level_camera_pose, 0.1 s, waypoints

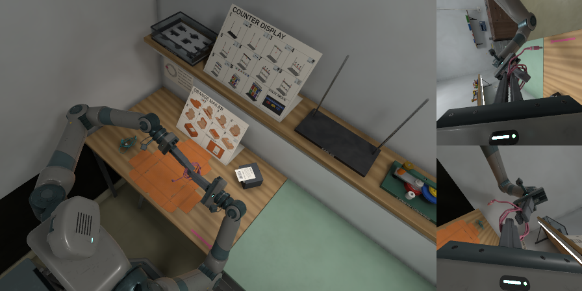R -6 1094 611, -76 0 64, 40 -78 47, 0. L 1 1054 602, 71 38 -59, -29 93 24, 6. Base. Camera 2308, 9 82 57, 99 -11 0
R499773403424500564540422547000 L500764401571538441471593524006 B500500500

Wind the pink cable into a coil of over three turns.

R501773401423500564541423549000 L500763400571539441470592525000 B500501500
